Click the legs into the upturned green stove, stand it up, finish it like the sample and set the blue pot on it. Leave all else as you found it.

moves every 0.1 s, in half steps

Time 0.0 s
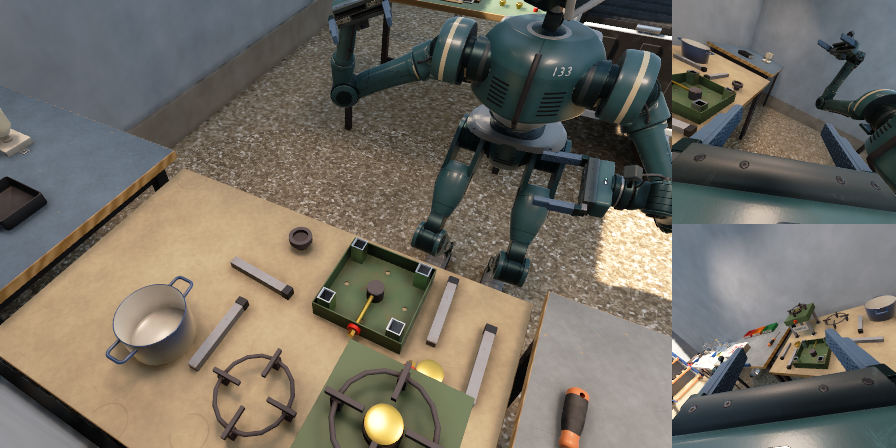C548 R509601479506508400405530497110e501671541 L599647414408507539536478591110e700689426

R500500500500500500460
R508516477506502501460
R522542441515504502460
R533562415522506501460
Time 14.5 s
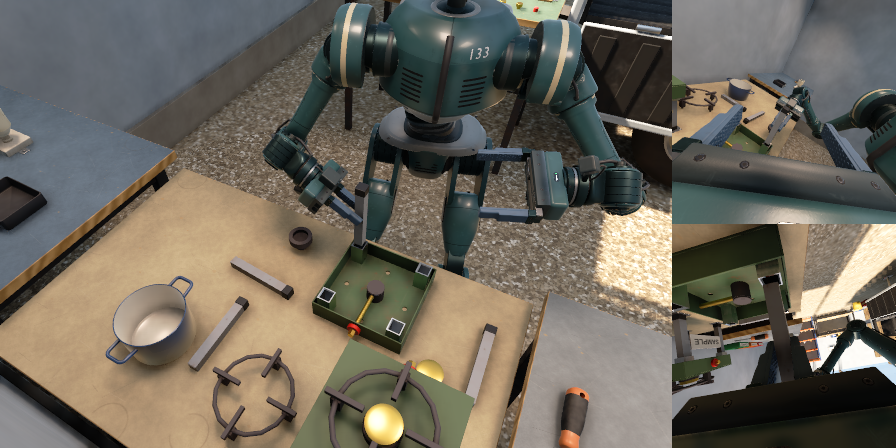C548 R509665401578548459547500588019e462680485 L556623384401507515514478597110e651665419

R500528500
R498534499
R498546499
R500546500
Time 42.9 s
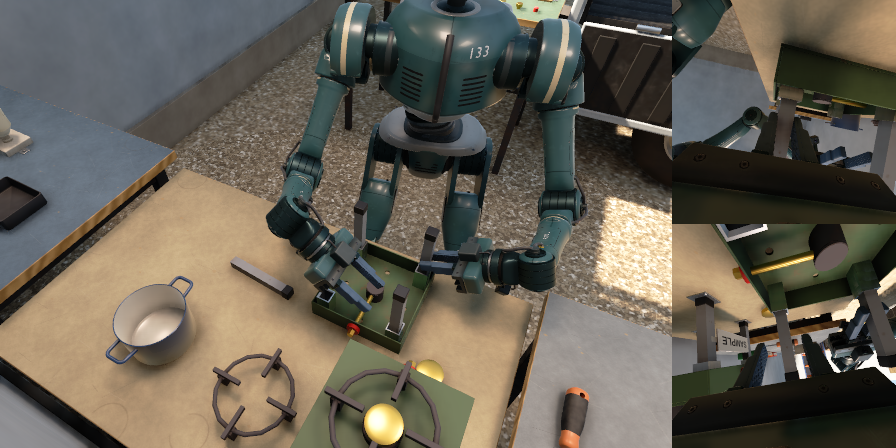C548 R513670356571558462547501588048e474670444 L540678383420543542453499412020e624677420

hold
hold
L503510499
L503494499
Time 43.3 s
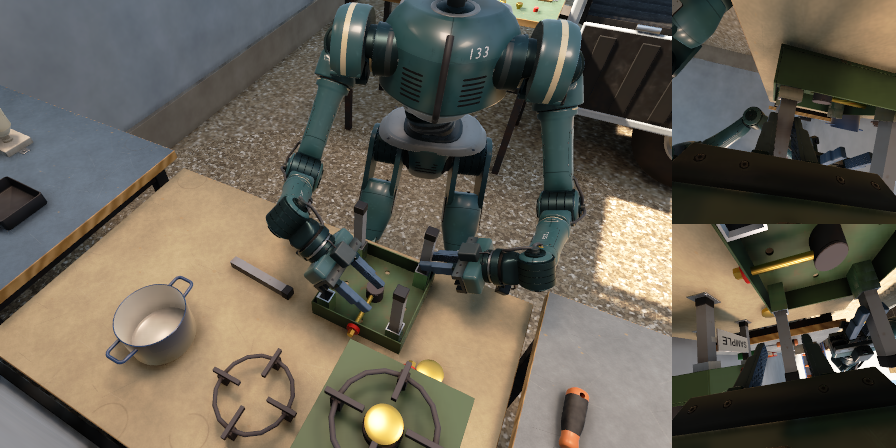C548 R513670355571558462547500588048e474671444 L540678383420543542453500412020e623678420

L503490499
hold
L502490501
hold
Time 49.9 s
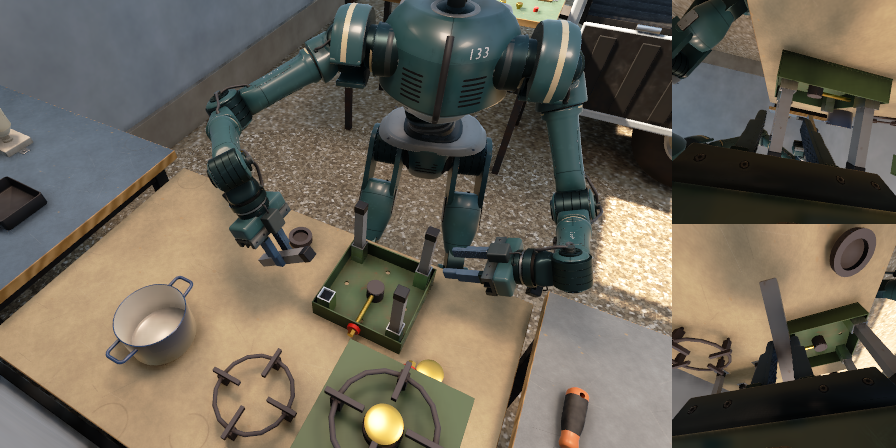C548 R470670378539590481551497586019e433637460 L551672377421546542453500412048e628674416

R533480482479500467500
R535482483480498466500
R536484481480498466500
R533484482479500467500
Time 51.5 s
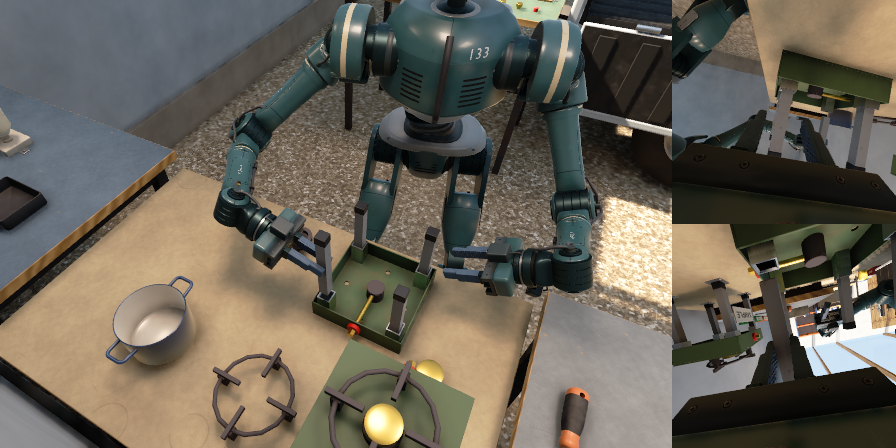C548 R491662367585527454548500588019e441658467 L551672377421546542453500412048e628674416

R503516502
R504522500
R502522501
R500528500
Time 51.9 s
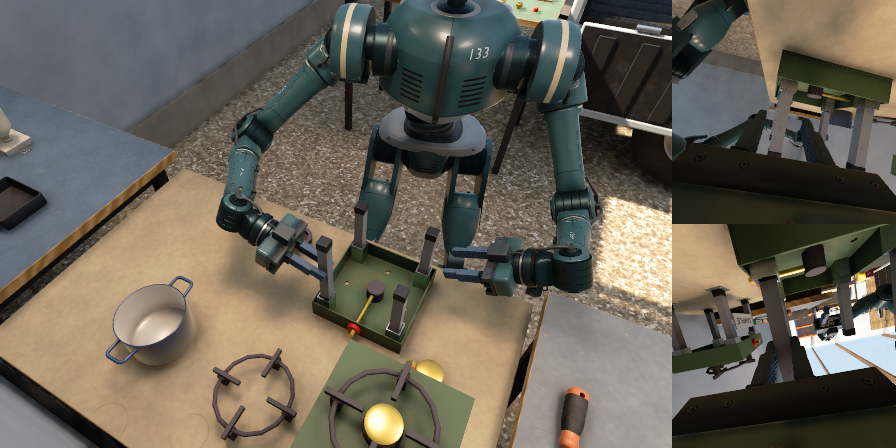C548 R491667367585528455547500588019e442659467 L551672377421546542453500412048e628674416

R498536499
R500546500502500501500
R500546500
R500544500
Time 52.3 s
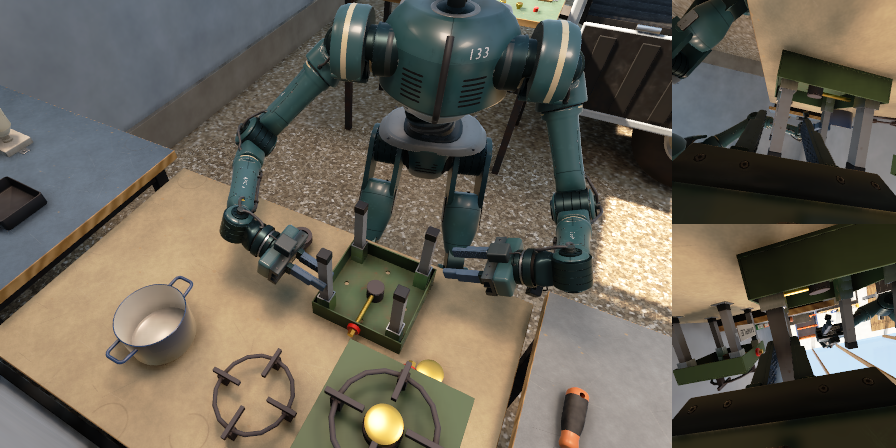C548 R491676367585528455547499588019e444661467 L551672377421546542453500412048e628674416

R500538500
R500532500
R502538501
R502540501
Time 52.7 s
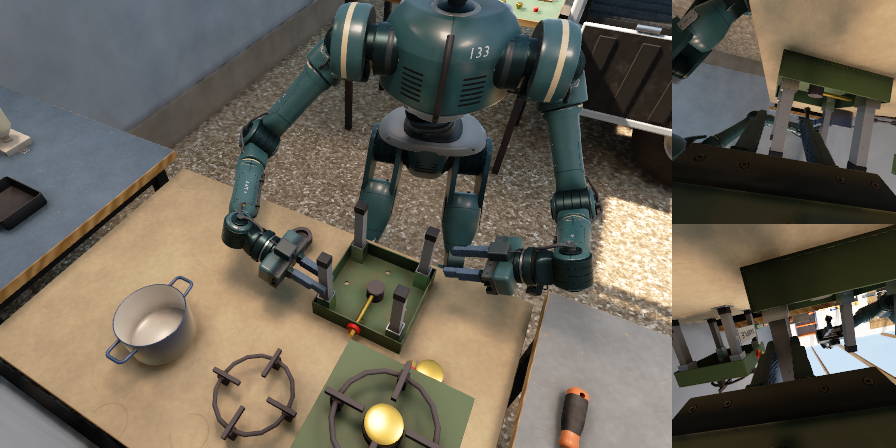C548 R491678367585525454547500588019e446663467 L551671378421546542453500412048e628674416

hold
hold
hold
R500514500
R502496501
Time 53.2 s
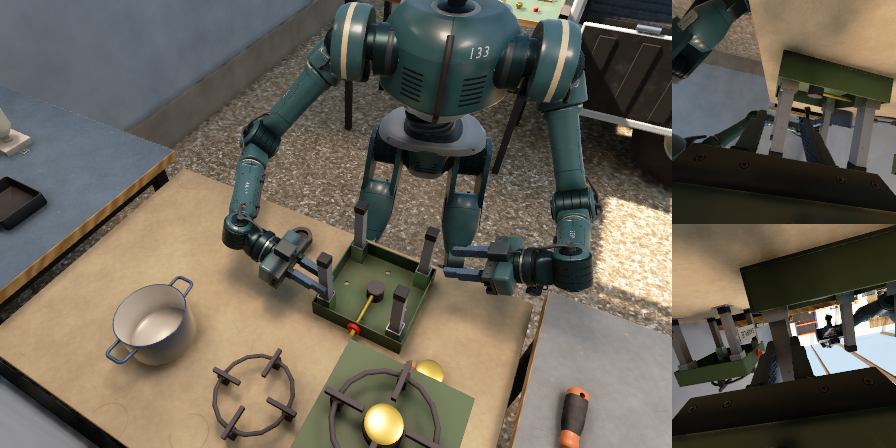C548 R491678367585525454547500588019e446663467 L551672378421546542453500412048e628674416

R502492501
hold
hold
hold
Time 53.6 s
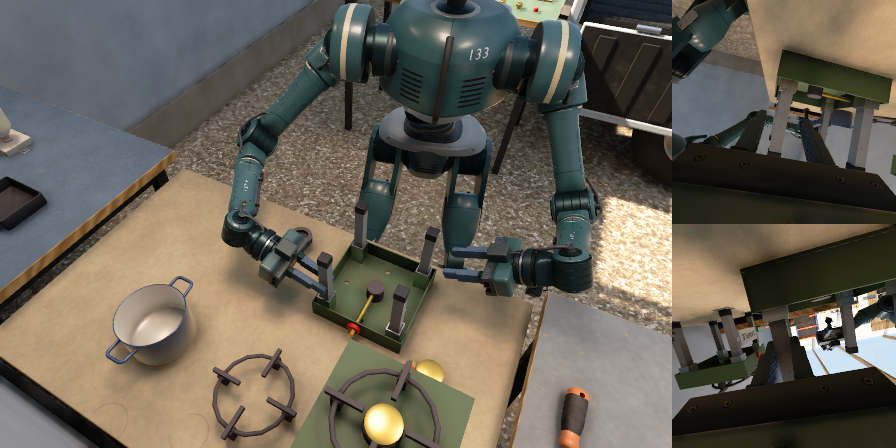C548 R491678367585528455547499588019e444662468 L551672377421546542453500412048e628674416

R500492500
hold
R500498500
R500504500498500499529
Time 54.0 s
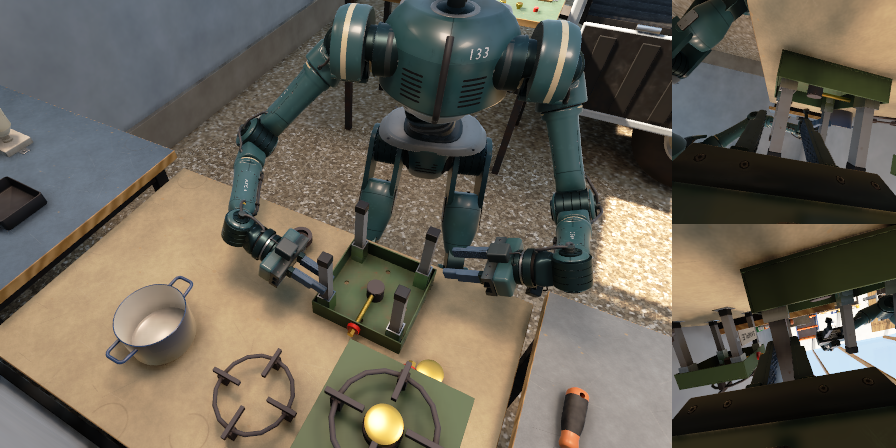C548 R491678367585528455547499588019e444662467 L551672377421546542453500412048e628674416

hold
hold
R499506502
R499506502502500501500
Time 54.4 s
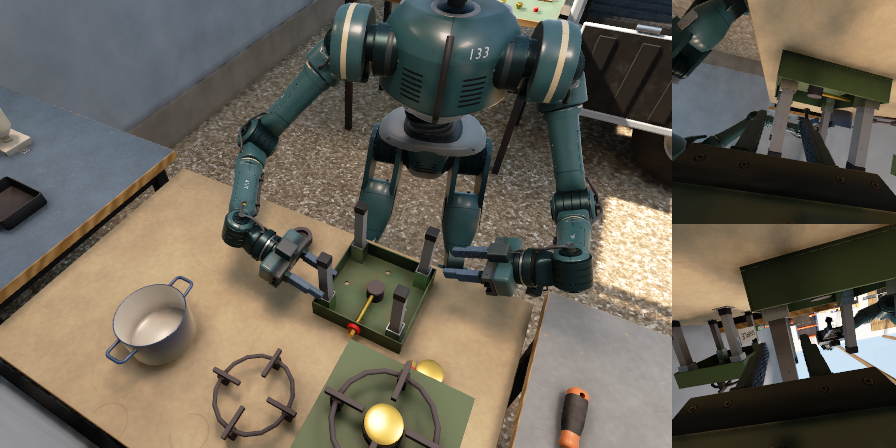C548 R491678367585527454547500588048e445662467 L551672377421546542453500412048e628674416

hold
R500498500499500497500 L499498502501500503500
R507484495492500486500 L490494506506500513500
R514470492484500475500 L481490510512500523500
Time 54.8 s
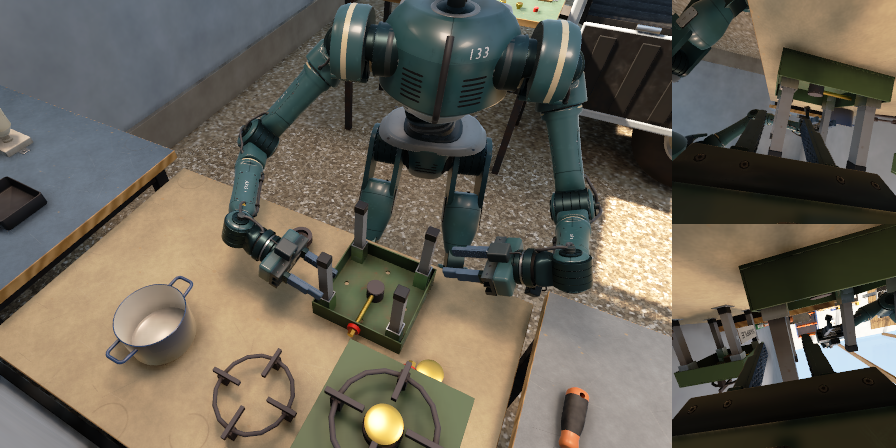C548 R492677367586523454547500588048e446663467 L550671378420542543453500412048e628675417

R518462489483500469500 L475488511515500527500
R517462491484502468500 L474486513516500528500
R510476494489502480500 L476484514515500530500
R504492498495500493500 L477486512515500530500
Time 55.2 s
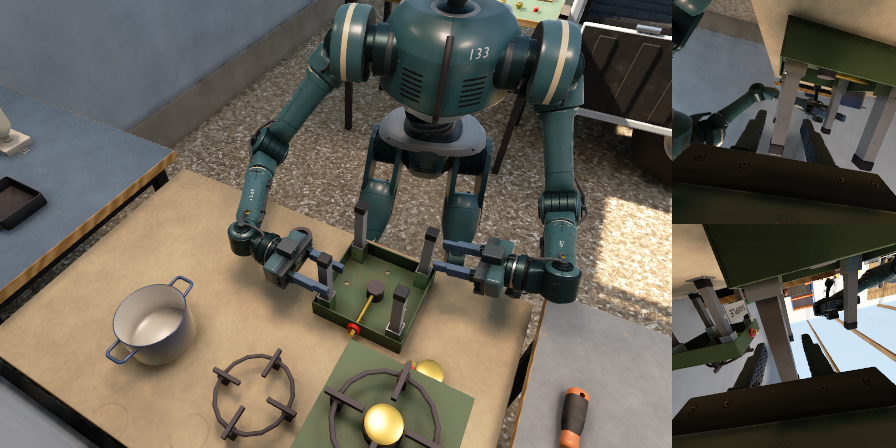C548 R495670365588501452548500588048e451669467 L545668380414520546453500412048e623678421

L477486512515500530500
L478486510515500527500
L487490506509500517500
hold
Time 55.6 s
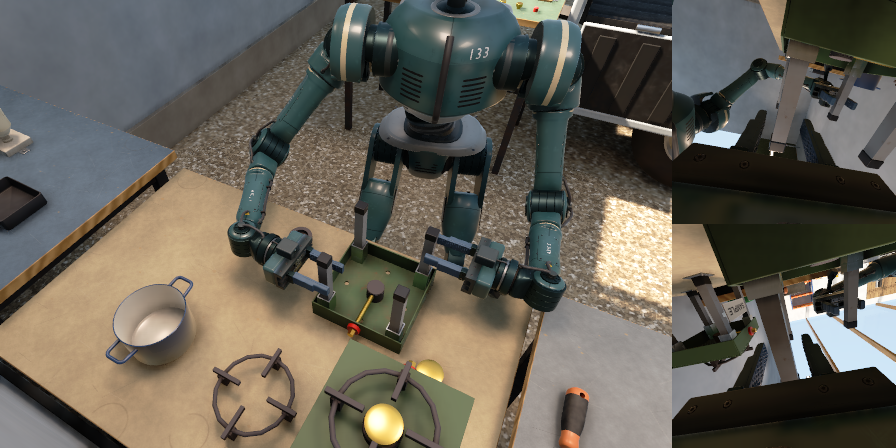C548 R495670365588500452548500588048e451669466 L541665383412500548452500412048e618681425

L500500500
hold
L496502502
R499504502 L482510511
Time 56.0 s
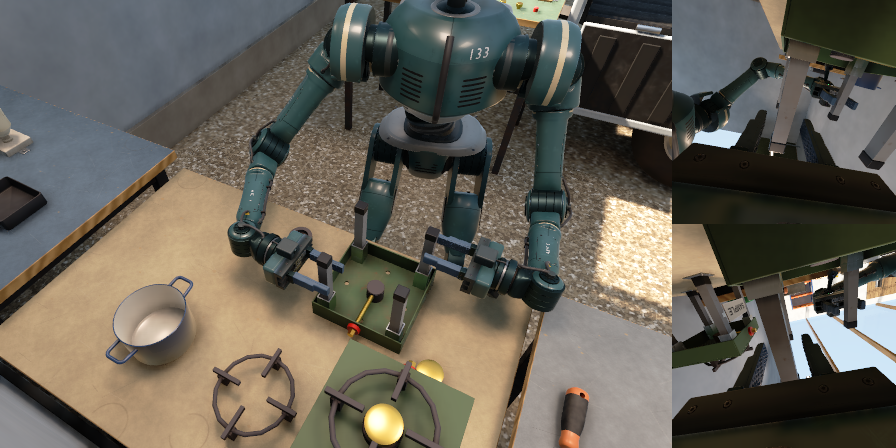C548 R495670365588500452548500588048e451669466 L540666383412500547453500412048e618681425

R499508502501500498500 L465520521e478508515
R497510501 L456524525501502498500e472510516
R499510502 L457522524e476508514
R500506500 L473514515
